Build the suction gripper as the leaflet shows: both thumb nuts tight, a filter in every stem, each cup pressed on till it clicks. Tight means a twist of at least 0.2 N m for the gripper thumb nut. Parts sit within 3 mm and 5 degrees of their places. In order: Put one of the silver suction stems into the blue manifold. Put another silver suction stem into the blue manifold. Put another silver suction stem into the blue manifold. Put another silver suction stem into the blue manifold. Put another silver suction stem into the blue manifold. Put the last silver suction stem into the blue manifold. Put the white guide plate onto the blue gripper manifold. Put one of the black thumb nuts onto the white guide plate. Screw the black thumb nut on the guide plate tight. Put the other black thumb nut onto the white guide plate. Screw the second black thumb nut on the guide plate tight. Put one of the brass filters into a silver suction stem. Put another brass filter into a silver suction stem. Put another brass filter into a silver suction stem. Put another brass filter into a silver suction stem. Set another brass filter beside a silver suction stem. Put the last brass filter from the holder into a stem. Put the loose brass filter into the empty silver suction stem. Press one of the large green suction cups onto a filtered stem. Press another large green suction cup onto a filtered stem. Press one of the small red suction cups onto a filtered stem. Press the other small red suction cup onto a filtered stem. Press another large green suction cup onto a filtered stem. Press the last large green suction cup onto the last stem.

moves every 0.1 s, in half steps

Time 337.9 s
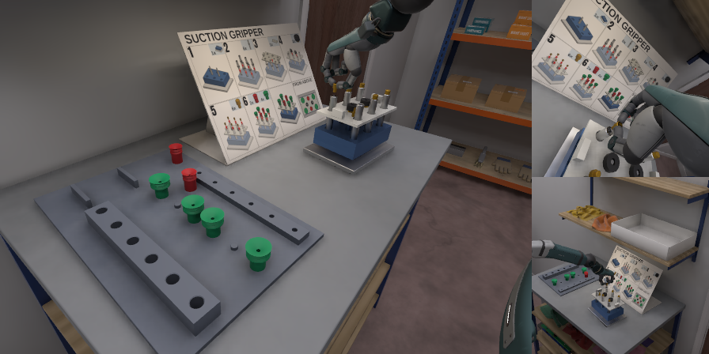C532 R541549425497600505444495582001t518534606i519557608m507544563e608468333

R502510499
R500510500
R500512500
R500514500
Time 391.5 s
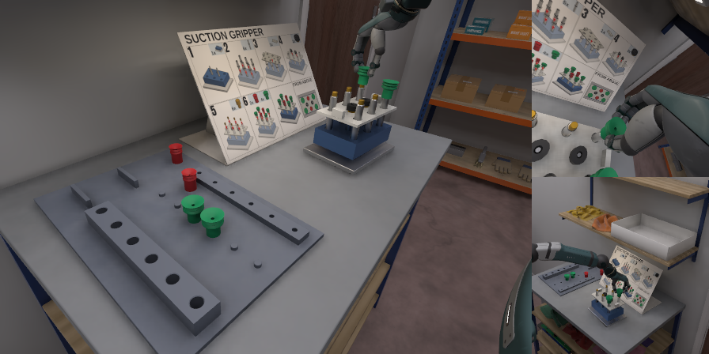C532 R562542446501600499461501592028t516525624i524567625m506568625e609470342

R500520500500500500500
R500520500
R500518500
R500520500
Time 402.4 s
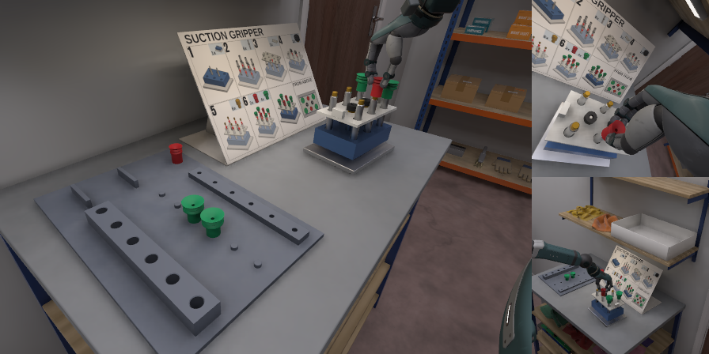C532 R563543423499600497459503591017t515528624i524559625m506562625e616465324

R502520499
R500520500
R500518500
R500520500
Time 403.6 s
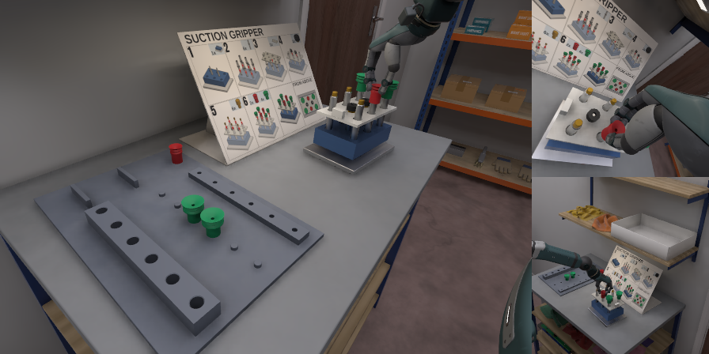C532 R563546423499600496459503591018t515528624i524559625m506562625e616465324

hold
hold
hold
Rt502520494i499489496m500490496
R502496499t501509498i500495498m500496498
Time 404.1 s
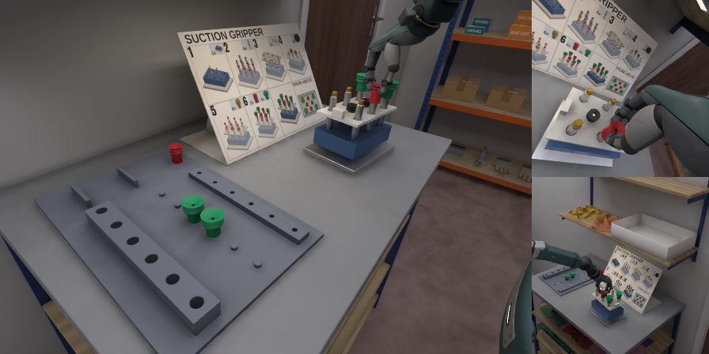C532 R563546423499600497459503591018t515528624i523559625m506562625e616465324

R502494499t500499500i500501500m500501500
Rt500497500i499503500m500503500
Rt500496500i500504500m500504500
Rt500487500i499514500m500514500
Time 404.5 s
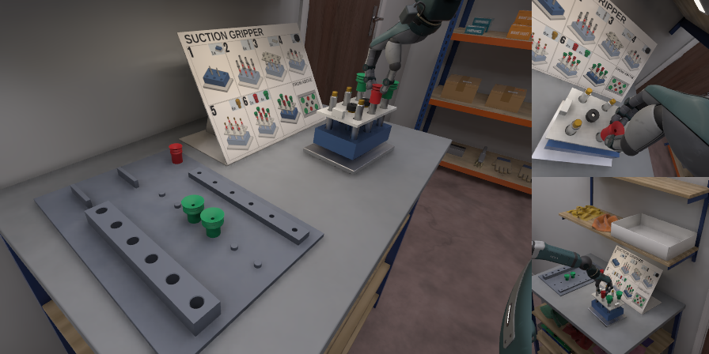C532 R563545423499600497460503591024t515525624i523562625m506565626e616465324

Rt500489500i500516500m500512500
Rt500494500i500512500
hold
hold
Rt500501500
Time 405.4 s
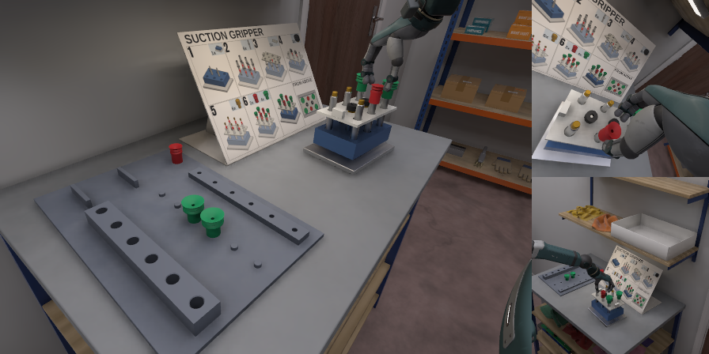C532 R563543423499600497460503591046t515517624i523577626m506577626e616465324

R486476496500498500500
R471486492500494500500
R449500487500488500500
R428512481500482500500
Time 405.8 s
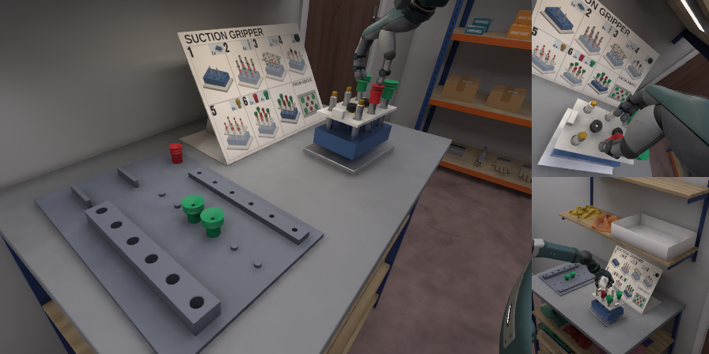C532 R556540421499600497454503589046t515517624i523577626m506577626e615465324

R408522476500478500500
R396526471500476500500
R390528470501476502500
R388528469502476501500
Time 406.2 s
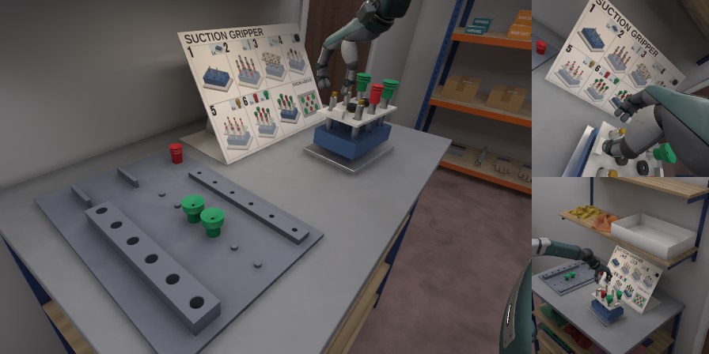C532 R536546416500600497440503580046t515517624i523577626m506577626e609467329

R386526470502478501500
R383526468501478502500
R385526466501480502500
R387526465502480501500
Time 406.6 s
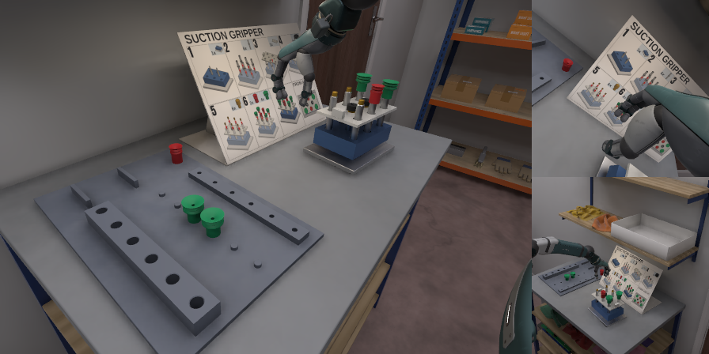C532 R513551410501600498428502570046t515517624i523577626m506577626e599470336

R388526465502480501500
R388528463502480501500
R387528465501482502500
R388528469501484502500
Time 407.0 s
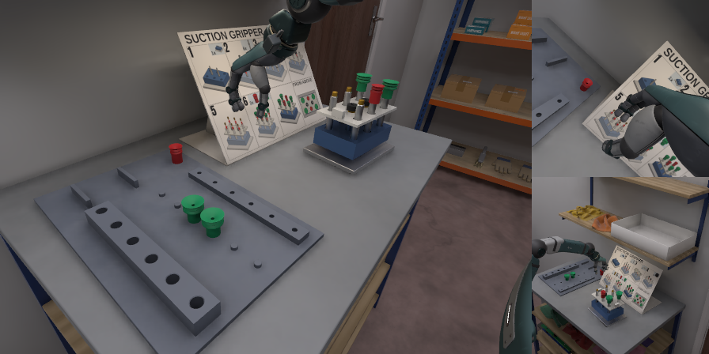C532 R490556404501600499419502559046t515517624i523577626m506577626e586477340

R387530475501484502500
R387530482502486501500
R389532487503488503500
R392534493501490504500
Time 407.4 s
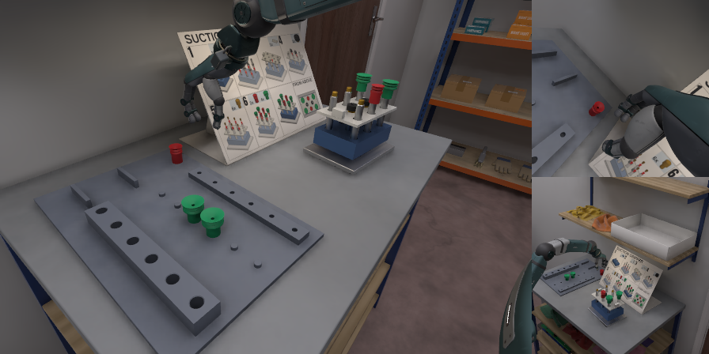C532 R468563401501600500414501551046t515517624i523577626m506577626e570488345

R408532497501492502500
R425532498501494502500
R450528499
R471524500501498502500
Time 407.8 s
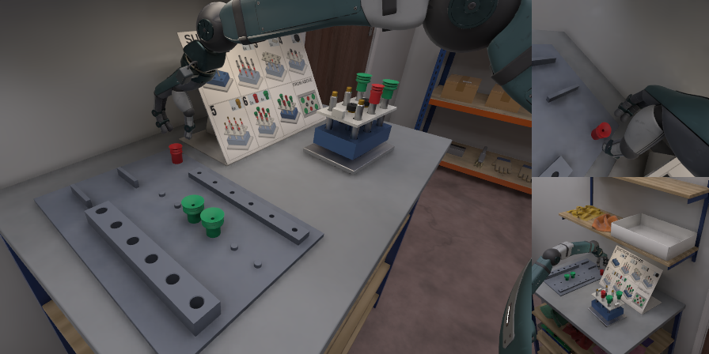C532 R454569401501600500412501548046t515517624i523577626m506577626e558502348

R485514500
hold
hold
hold
R500512500t500505500i500495500m500495500
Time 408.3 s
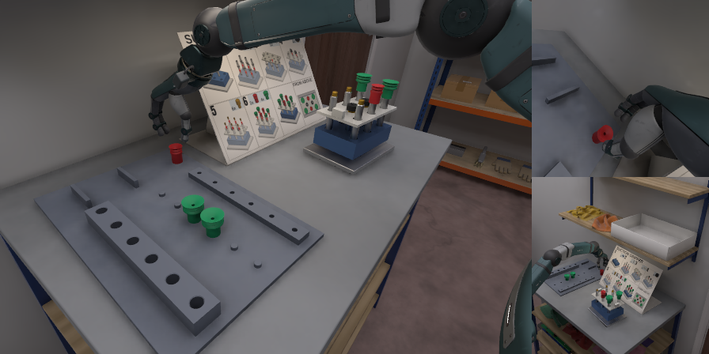C532 R453570401500600500412500548046t515517624i523577626m506577626e557504349

R500524500
R502534499t500505500i500495500m500494500
R501536502t500504500i500494500m500494500
R501530502t500504500i500494500m500494500
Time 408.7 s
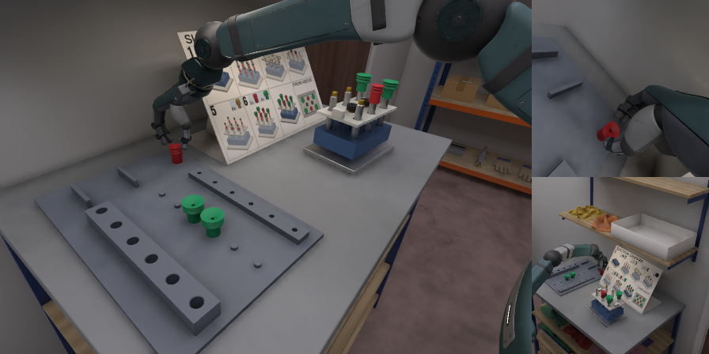C532 R453576401500600500412500548035t515521624i523572626m506572626e556506349

R500520500t500504500i500494500m500494500
R502510499t500504500i500494500m500494500
Rt500504500i500494500m500494500
Rt500504500i500494500m500494500
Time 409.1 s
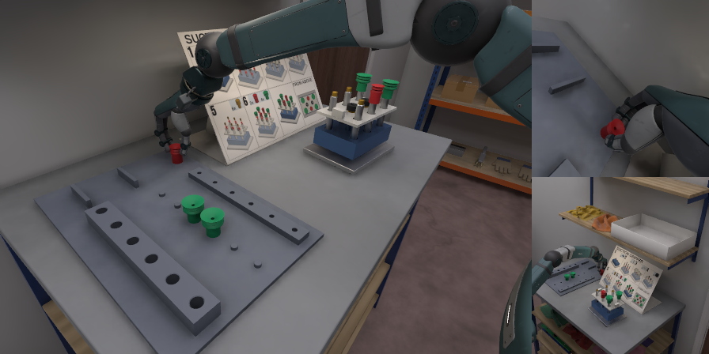C532 R453579401500600500412500548023t515526624i524564626m506564626e556506349

Rt500501499i500499499m500499499
Rt500511497i499495498m500496497
Rt502521494i499491497m499492496
Rt502527491i498488496m499488495
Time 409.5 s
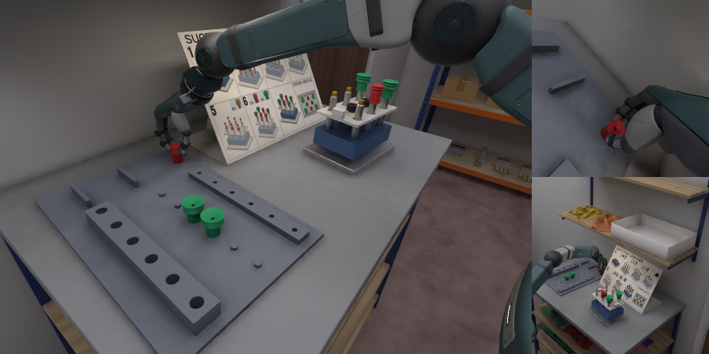C532 R453579401500600500412500548020t515527624i524562625m506562625e556506349

Rt502525492
R500498500t502522493
R500492500t501517495i499491497m500490496
R500482500
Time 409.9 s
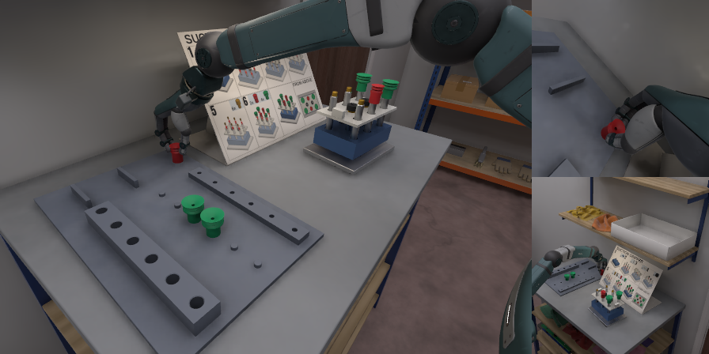C532 R453579401500600500412500548019t515528624i523562625m506562625e556506349

R506470500
R518462499500502500500
R543454498
R566450498500504500500
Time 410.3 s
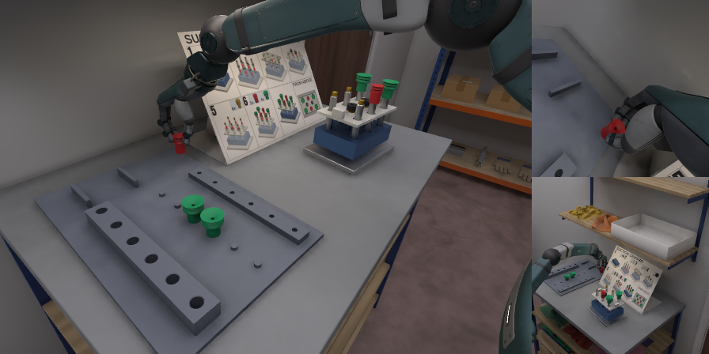C532 R457572401500600500413500548019t515528624i524562625m506562625e560500348

R588450503500508500500t502519494i498490497
R598454508500510500500t502522493i498489497m500489496
R604458515499512498500t502524492i498488496m499488495
R606460522499512498500t503525491i498487495m499487494
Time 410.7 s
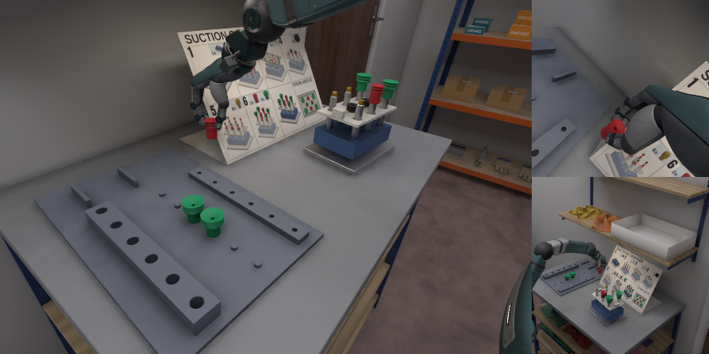C532 R476562402499600500416499554019t515528624i524561625m507562625e574484344

R603462534499514498500
R602464544499516498500
R597468552499518498500
R597468556499520498500
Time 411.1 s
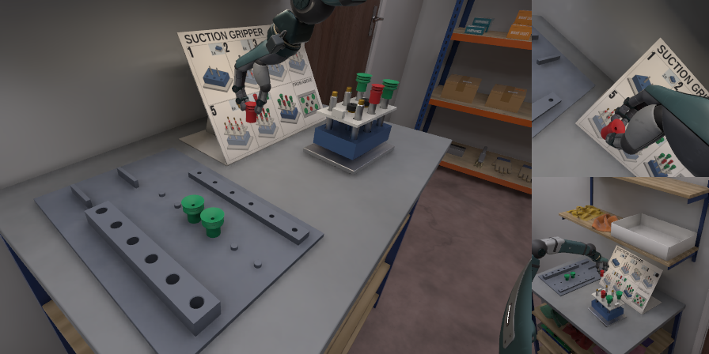C532 R497555409499600501422499563018t515528624i524561625m506562625e587476341

R599468556499520498500
R600466555499520498500
R602466553499520498500
R601468551499520498500
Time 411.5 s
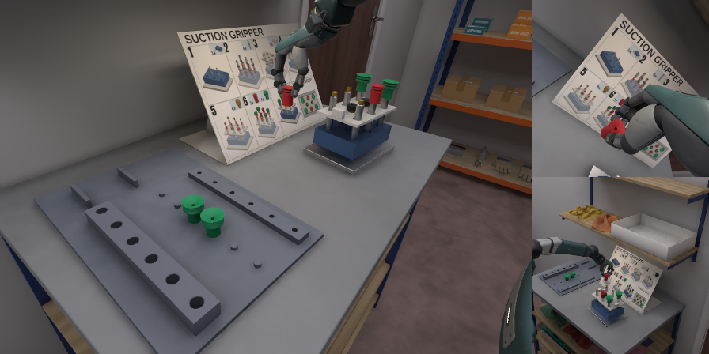C532 R516548420499600500432500573018t515528624i524561625m506562625e597472339

R603468548499520498500
R605470548499520498500
R602472544500520500500
R595476542500520500500
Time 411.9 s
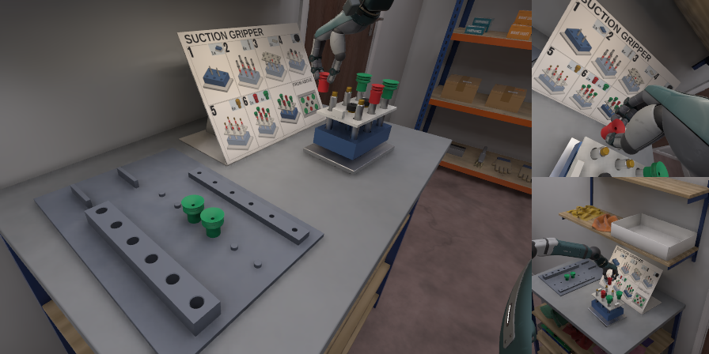C532 R537542429500600500443500582018t515528624i524561625m506562625e605469336

R579480536500516500500
R562486530499512498500
R543492521499508498500
R529496515500506500500t502518494i498491497m500491496
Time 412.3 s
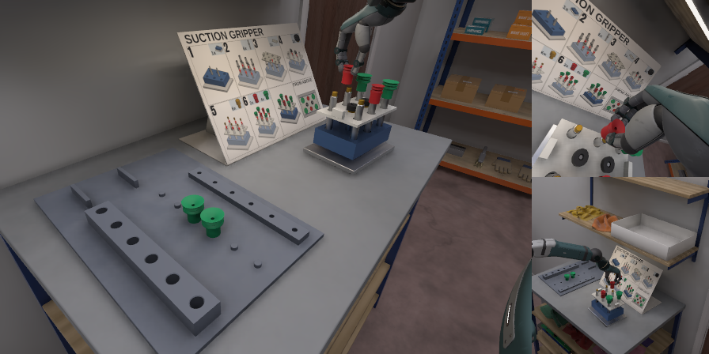C532 R549539434500600500452500588018t515528624i524561625m506562625e609468335

R517498508t502517495m500491497
Rt502518495
hold
hold
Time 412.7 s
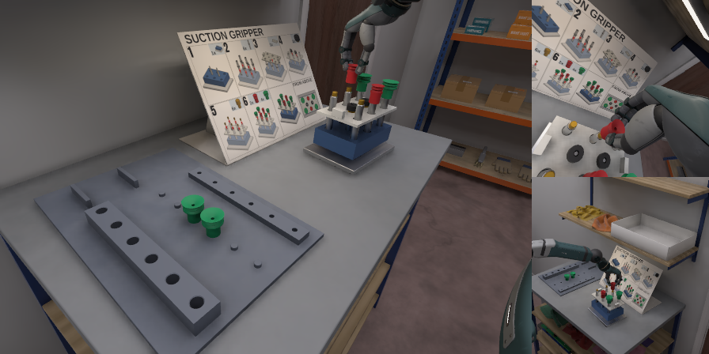C532 R551538435500600500453500588019t515528624i524561625m506562625e609468335

hold
R498510501498500499500
R498520501
R499524502498500499500
R500522500
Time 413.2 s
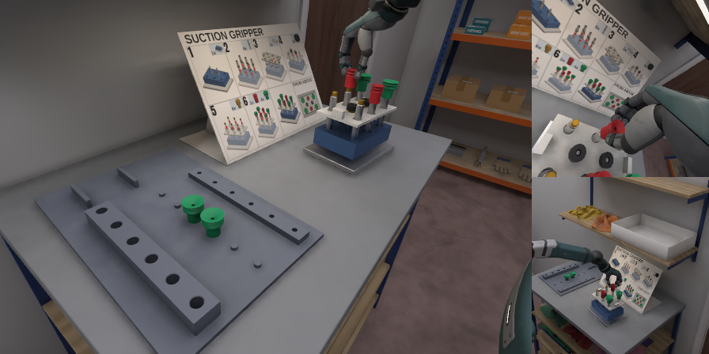C532 R551542435501600498453502588019t515528624i524561625m506562625e608468337

R500520500
R500520500
R500518500
R500520500t503520494
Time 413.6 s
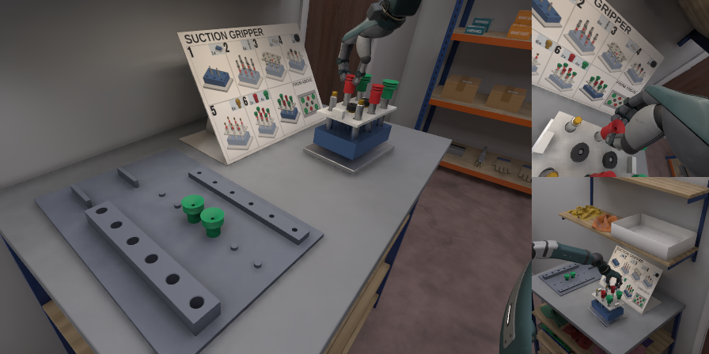C532 R551545435501600499453502588019t515528624i524561625m506562625e608469337

R500520500t503522493i498490497m500489496
Rt503525491i498489496m499488495
R500506500t503526491i498488496
R499494498
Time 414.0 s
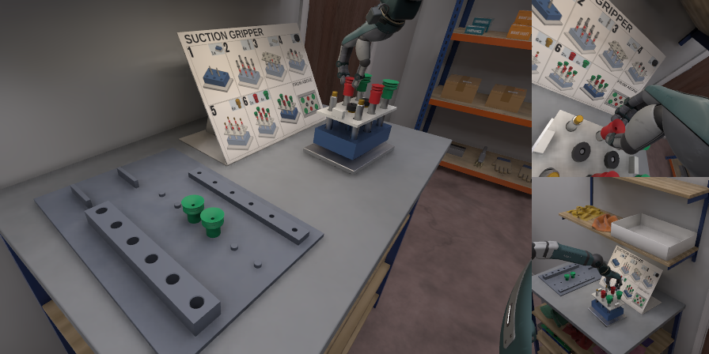C532 R551546436501600499453502588018t516528624i524561625m506562625e608469338

hold
R502494499t503522492i498489496m500489495
Rt503524492i497488496m500488495
R500496500t503525491m500487494
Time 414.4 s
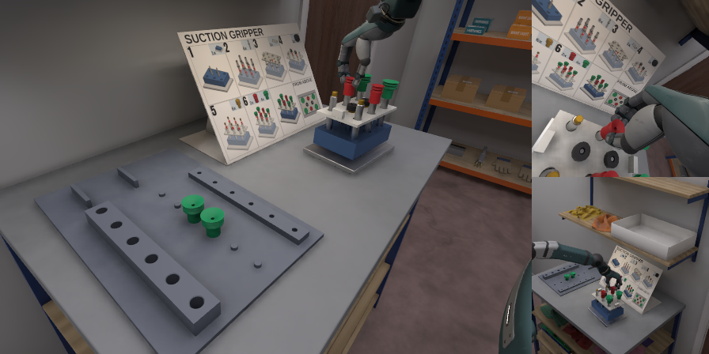C532 R551546435501600498453502588018t516528624i524561625m506562625e608469338

R500500500
Ri498487495
hold
hold
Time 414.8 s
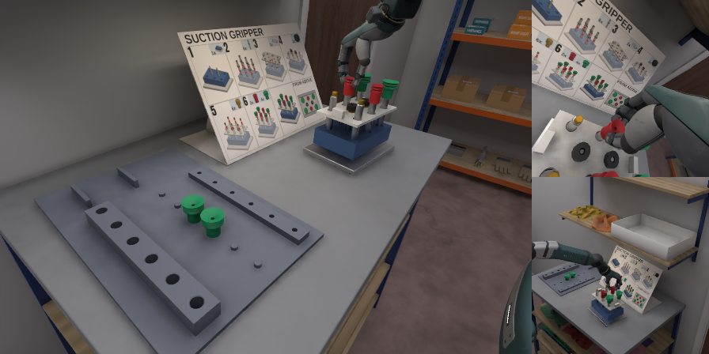C532 R551546435501600498453502588018t516528624i523561625m506562625e608469338

Rt502522493i499489497m500489496
R500496500t501509498i499495499m500495499
R500494500t500499500i500501500m500501500
Rt500497500i499503500m499502500
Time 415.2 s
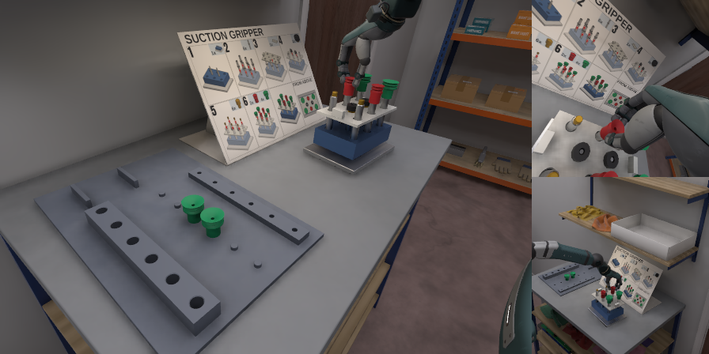C532 R551546436501600498453502588022t516527624i524563626m507563626e608469338

Rt500496499i499505499m500504499
Rt500487500i500514500m500515499
Rt499484500i500517500m500519499
Rt499489500m500514500
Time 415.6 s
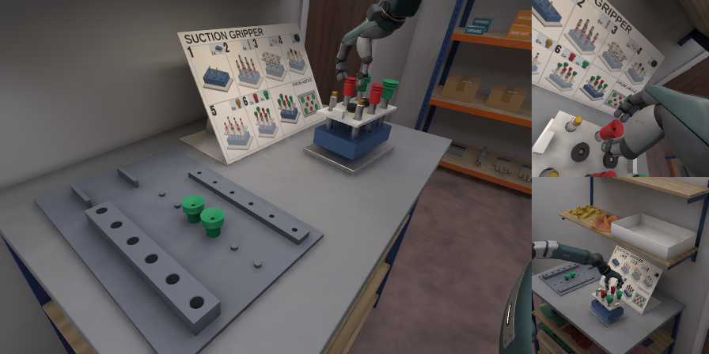C532 R551545435501600498453502588050t516514624i523578626m506579625e608469338

Rt499496500i500506500
hold
hold
R500496500
R500490500
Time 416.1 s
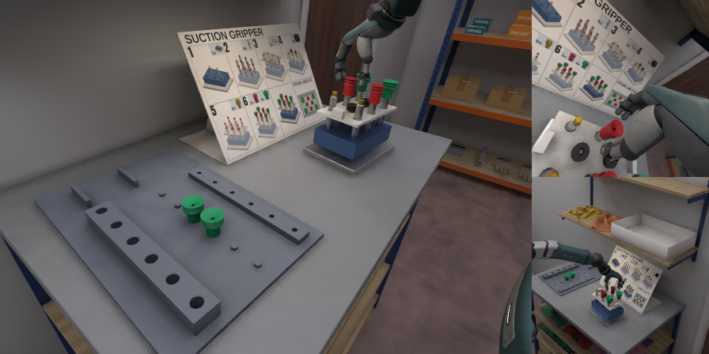C532 R551545435501600498453502588055t515512624i523581626m506582625e608469338

R500480500
R499472498
R491476490500496500500
R480488479500492500500
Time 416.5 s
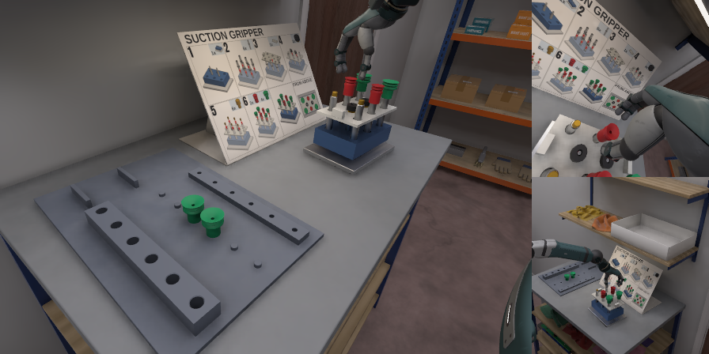C532 R550540434501600498452502587054t515512624i523581626m506582625e609468336

R464502460500488500500
R450514446500484500500
R437524430501478498500
R429530422501474498500
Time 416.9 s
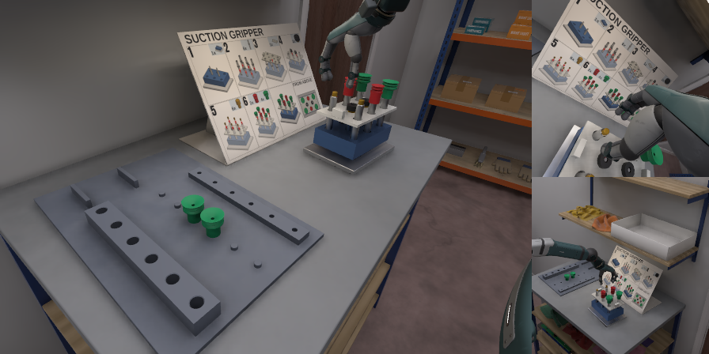C532 R540544423502600499441502580054t515512624i523581626m506582625e608468333

R423530418502472499500
R420532414504470499500
R418530413504470499500
R418530413503468497500
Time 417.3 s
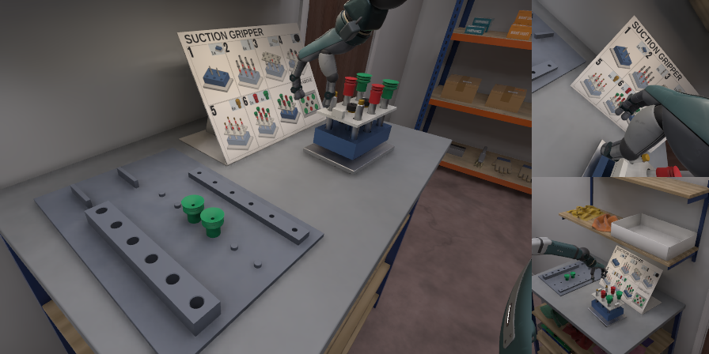C532 R524550406504600503425501566054t515512624i523581626m506582625e606467330

R419528410503468497500
R419530410504468499500
R419530410504468499500
R419530410504468499500
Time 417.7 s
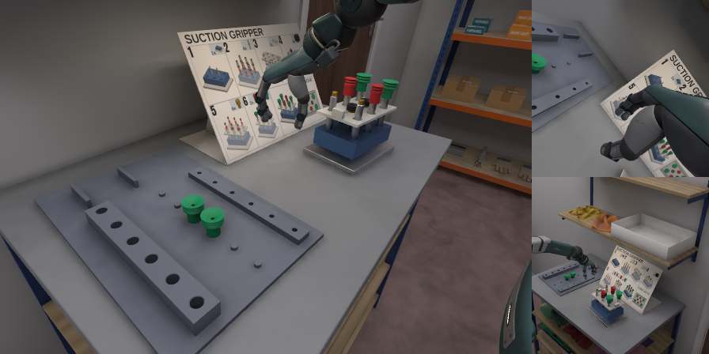C532 R508556389505600507412501547054t515512624i523581626m506582625e601468329

R420530412504470499500
R422530412504470499500
R421530410504470499500
R419530410504472501500
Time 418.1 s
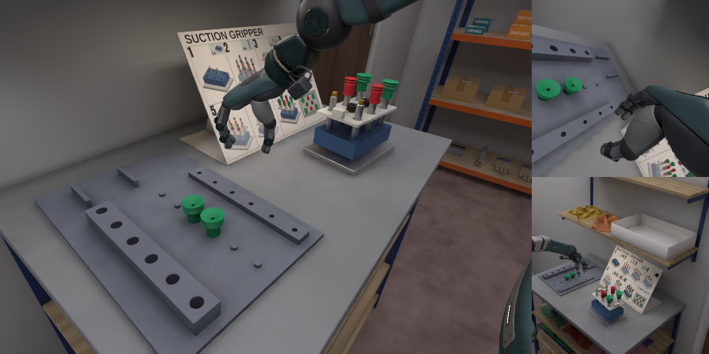C532 R495561374504599511405501530054t515512624i523581626m506582625e593470328

R422528412502474501500
R424526413502476501500m500499500
R433524423502480501500
R445522438501484502500
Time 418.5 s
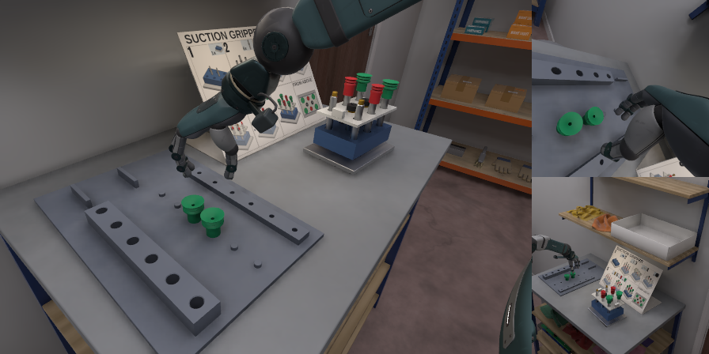C532 R480567358502599514401500513054t515512624i523581626m506581625e583474327

R463522456500490500500
R477520471500494500500
R487512485
hold
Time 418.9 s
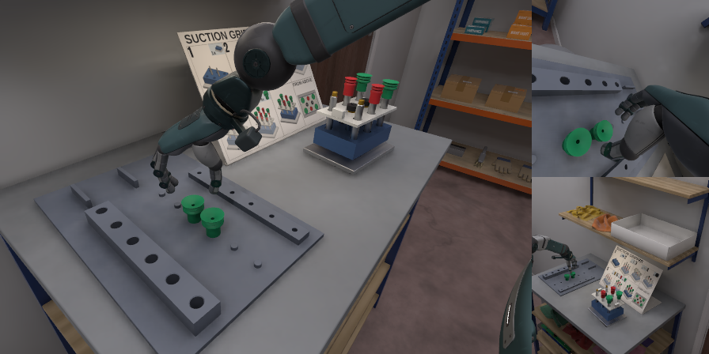C532 R474571352501599514400500508054t515512624i523581626m506581625e578477326

hold
hold
R499510498t500505500i501495500m500495500
R499522498
R500534500500500500500t500505500i500495500m500495500
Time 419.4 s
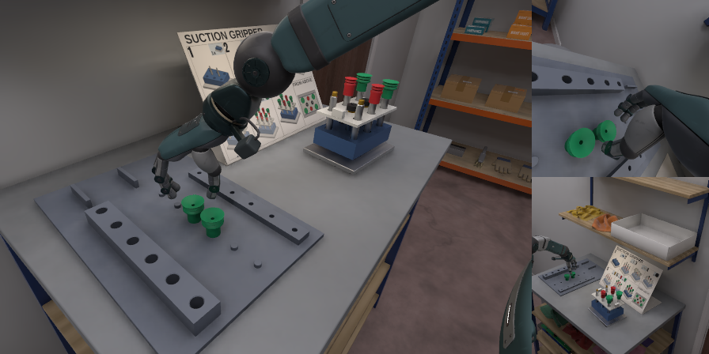C532 R474574352501599514400500508046t515516624i524577626m506577625e577477326

R500536500t500504500i500494500m500495500
R500530500t500504500i500494500m500495500
R500520500t500504500i500494500m500495500
R502510499t500504500i500494500m500495500
